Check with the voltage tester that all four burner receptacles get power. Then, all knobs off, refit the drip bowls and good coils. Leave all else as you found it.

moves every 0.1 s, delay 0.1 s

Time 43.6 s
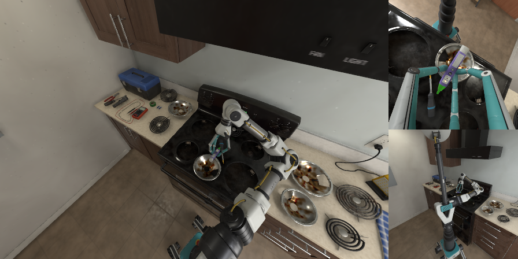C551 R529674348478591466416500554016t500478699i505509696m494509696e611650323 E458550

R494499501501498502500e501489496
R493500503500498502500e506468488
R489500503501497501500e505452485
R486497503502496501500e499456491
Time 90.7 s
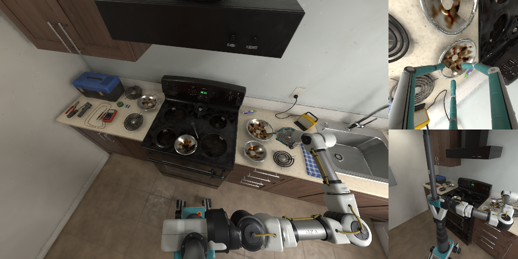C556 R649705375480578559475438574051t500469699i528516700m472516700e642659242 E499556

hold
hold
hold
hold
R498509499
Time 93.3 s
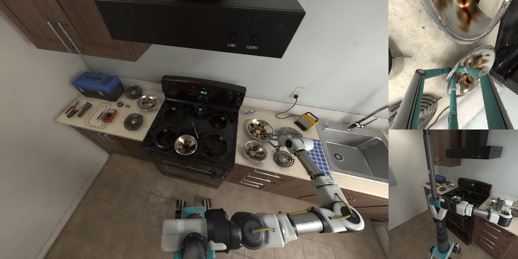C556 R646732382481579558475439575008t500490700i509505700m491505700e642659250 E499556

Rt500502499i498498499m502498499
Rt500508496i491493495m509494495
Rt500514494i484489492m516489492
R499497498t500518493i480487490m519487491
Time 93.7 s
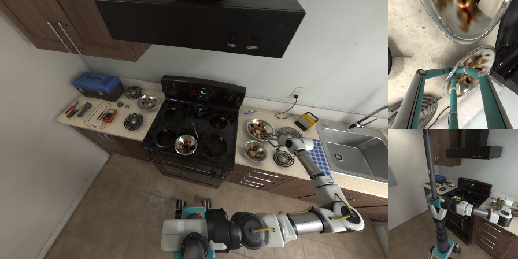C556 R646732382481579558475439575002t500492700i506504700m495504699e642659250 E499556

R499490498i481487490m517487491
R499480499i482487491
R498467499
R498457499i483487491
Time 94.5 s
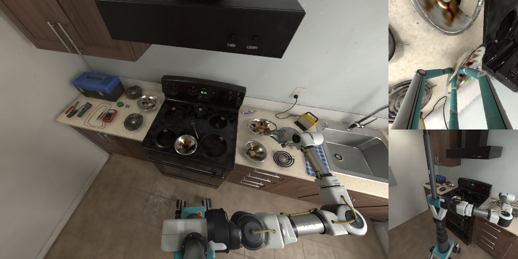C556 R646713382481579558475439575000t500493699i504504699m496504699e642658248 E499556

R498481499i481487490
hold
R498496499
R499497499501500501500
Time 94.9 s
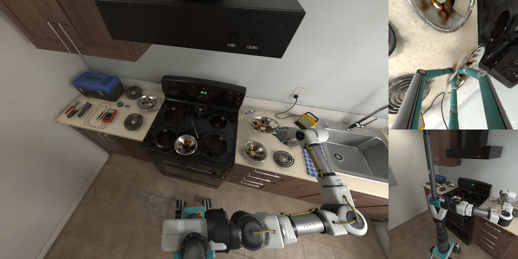C556 R646707382481579558475439575000t500493699i504504699m496505699e642657249 E499556

hold
hold
hold
R486499496501497500500
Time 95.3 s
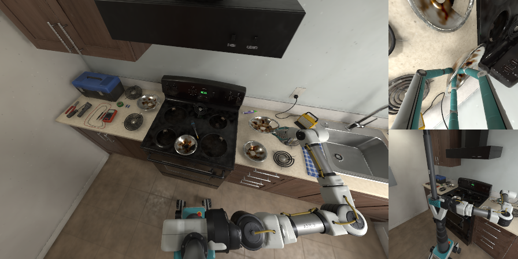C556 R646707382480579558475439575000t500493699i504504699m496505699e642657249 E499556

R472499492501494500500
R452500487501490500500
R437500484501486500500
R425501482501484501500
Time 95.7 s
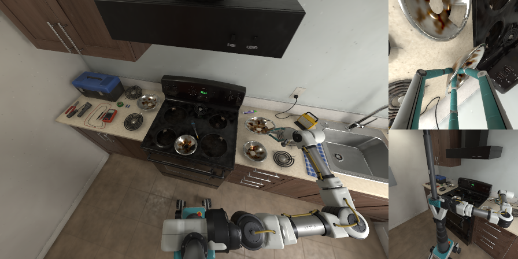C556 R636707379476579557470438572000t500493699i504505699m496505699e642657247 E499556

R420501481502482501500
R417501480502482502500
R417501480501481502500
R417501480501481502500
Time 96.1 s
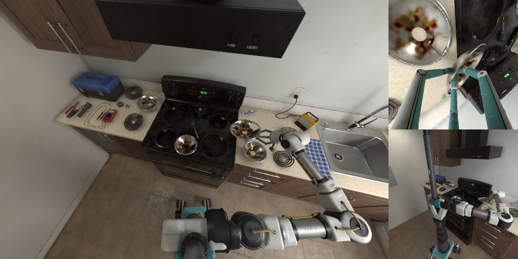C556 R608708373464577552456437564000t500493699i504505699m496505699e642658244 E499556

R417501481501481502500
R416502480501481502500
R417502480501482502500
R423507481501483502500
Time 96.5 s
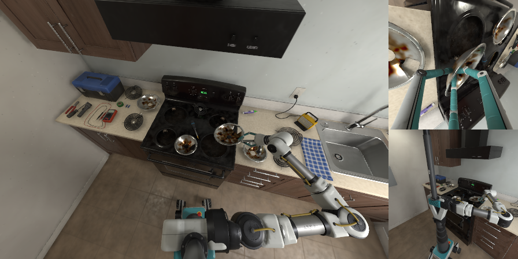C556 R579709367452576543444436552000t500493699i504505699m496505699e642657247 E499556

R433513484501485501500
R455520489501490501500
R477525494
R493522497501498501500
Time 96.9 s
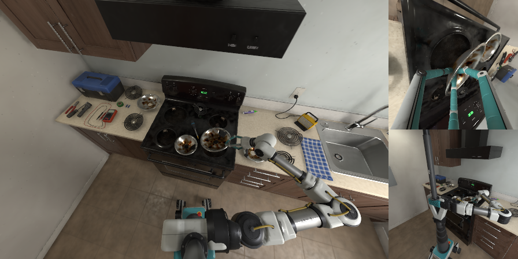C556 R558715362446576536437435542000t500493699i504504699m496505699e642658255 E499556

R499515498
hold
R499501499
hold
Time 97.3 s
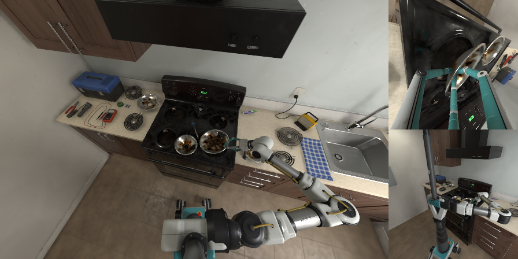C556 R557720361445575536437434541000t500493699i504505699m496505699e642659256 E499556

hold
hold
R498507498
R499516498
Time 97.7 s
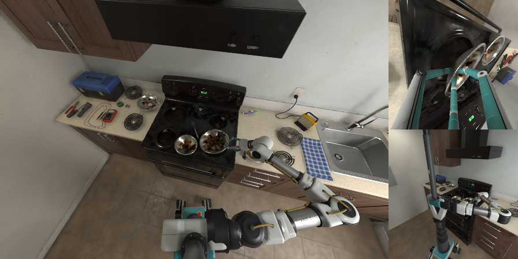C556 R557720361445575536437434541000t500493699i504505699m496505699e642659256 E499556

R499525498
R501528498
R501528497500501500500
R502527496
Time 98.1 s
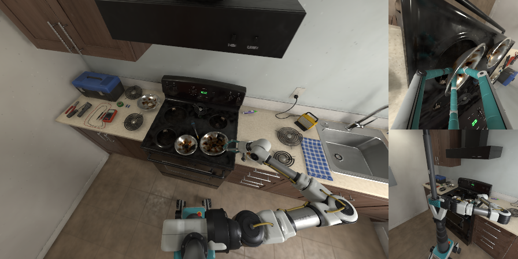C556 R558729361445575536437434541000t500493699i504505699m496505699e642660256 E499556

R501522497
R500517498500500500500t500516494m518488491
Rt500508496i489492494m510492494
R499501499t500495499i504500498m496500499
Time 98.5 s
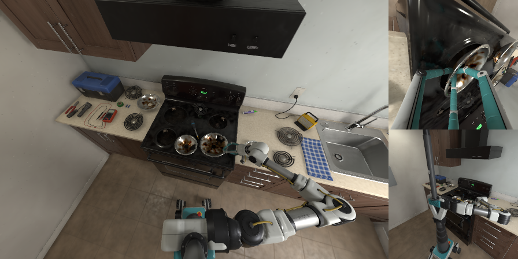C556 R558737360445576536437434542000t500493699i504504699m496504699e642661256 E499556

R500495498t500486501i514506501m486506501
R502493497t500485501i515507501m486507501
R503493495t500487501m490506501
R507492493t500488501
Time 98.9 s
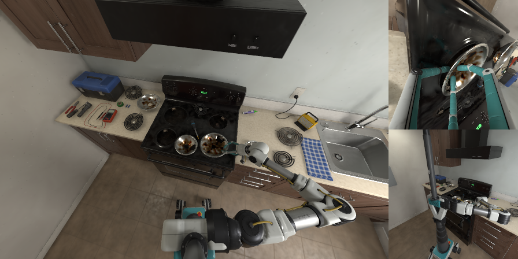C556 R558736361445575536437434541022t500484699i516509699m484509699e642661256 E499556

R511490490t500489501
R514487488t500489501
R512482490t500491501
R507476495t500499501
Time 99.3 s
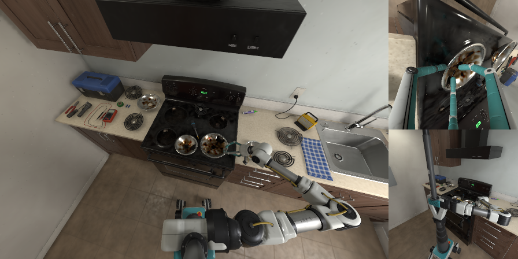C556 R562733359445575536437434542035t500473699i520511699m481511699e643660253 E499556

R506465495t500505500
R507457493t500507500
R507458493
R506466495
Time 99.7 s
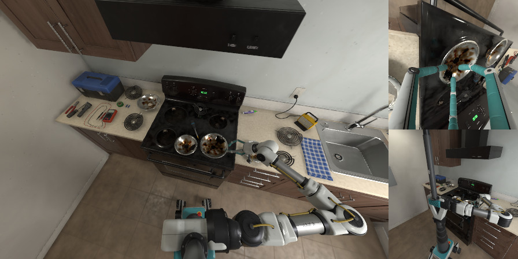C556 R565721357445575536437434542033t500477700i520511699m481511699e643658248 E499556

R503479497
hold
hold
hold
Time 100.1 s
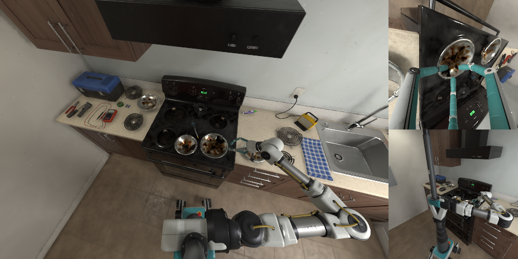C556 R566714356445576536437434542032t500478700i520511699m481511699e643657246 E499556

hold
hold
hold
R499500499
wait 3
R509496496500501500500t500497500i502502500m497501500
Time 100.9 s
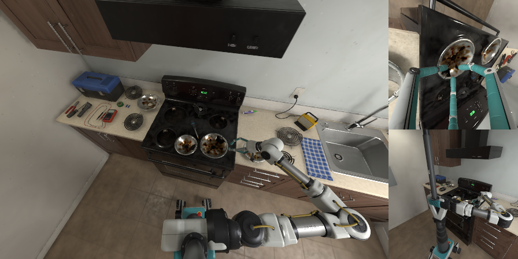C556 R566715356445575536437434542032t500478700i520511699m481511699e643657246 E499556

R522494492500502499500t500492500i507504500m493504500
R541490486500503499500t500492499i507504500m493504500
R555487481499504499500t500495500e500500461
R567485478499506499500e498503458
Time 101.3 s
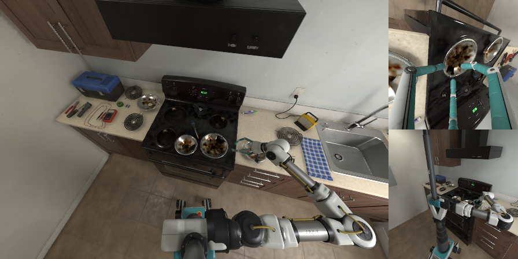C556 R573713354446576537438435543047t500470699i526515699m475515699e643656241 E499556

R572484477498506498500e496503460
R574483476498506498500e495501462
R574483475498506498500e495501469
R575483475499506498500
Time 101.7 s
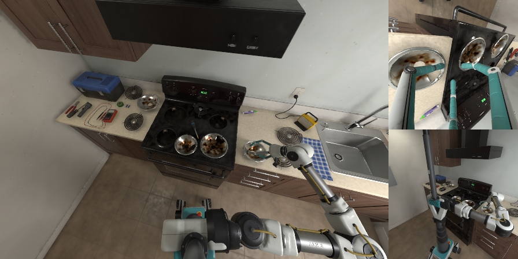C556 R601708346450577539440437549050t500468700i527515699m473515699e642657227 E499556

R574483476499506498500
R568488479499506499500
R558494484499506499500
R533504493
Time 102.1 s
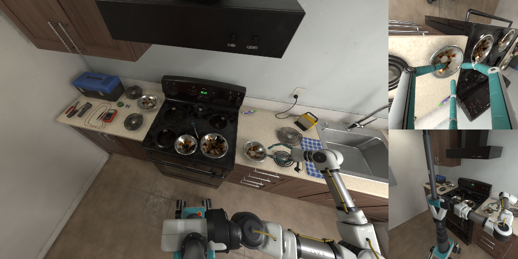C556 R623703339454578542443438553050t500468700i527515699m473515699e640657218 E499556

R510511502
R495513506
R493510506
hold
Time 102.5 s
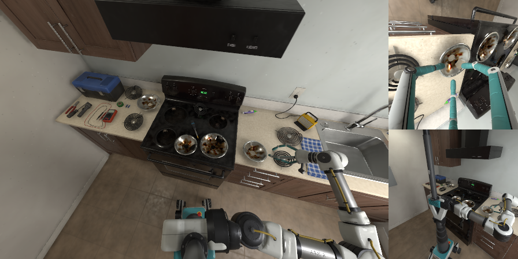C556 R631707338455579543444438555050t500468700i527515699m473515699e639657218 E499556

hold
hold
R496508497500503499500e499505495
R494520495500507499500e497504488
R490536492500512499500
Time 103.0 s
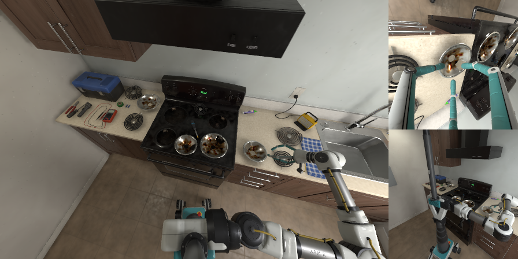C556 R631708339456579543444438556050t500468700i527515699m473515699e639657218 E499556

R488546491501515500500
R485547497501512500500
R485541505501508500500t500503500i498499500m502499500
R487530510t500506500i496498500m504498500
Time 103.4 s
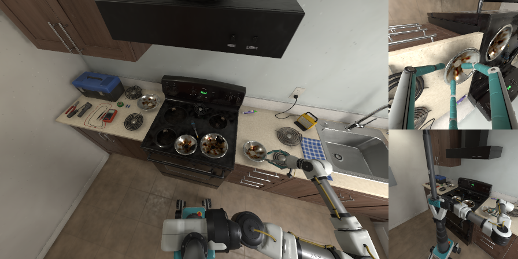C556 R628723337463579549453438563050t500468700i527515699m473515699e637657211 E499556

R490521511t500506500i496498500m504498500
R494511506i496498500m504498500
Rt500504499i495497499m505497499
R498500500t500501500i499499500m501499500
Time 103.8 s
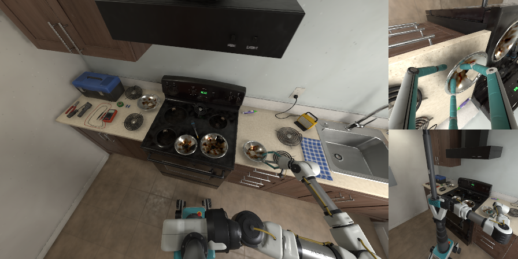C556 R624732341465579551455438564039t500475700i523513699m477513699e639656214 E499556

Rt500504499i497498499m503498499
Rt500508498i492495498m508495498
Rt500504500i497498501m503498501
Rt500502501i499499501m501499501
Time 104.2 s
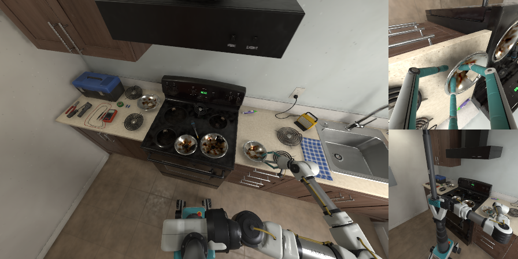C556 R624732341465579551455438564026t500481698i517510698m483510698e639656214 E499556

Rt500502501i498499501m502499501
Rt500504500i496498500
Rt500504500m503498500
Rt500504500i496498500m503498500
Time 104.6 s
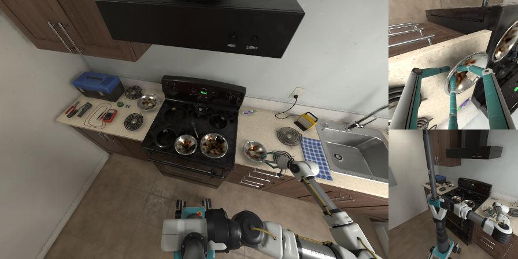C556 R624732341465579551455438564019t500485699i514508699m486508699e639656214 E499556

Rt500504500m503498500
Rt500504500i496498500m503498500
Rt500504500i496498500m503498500
Rt500499500m503498500
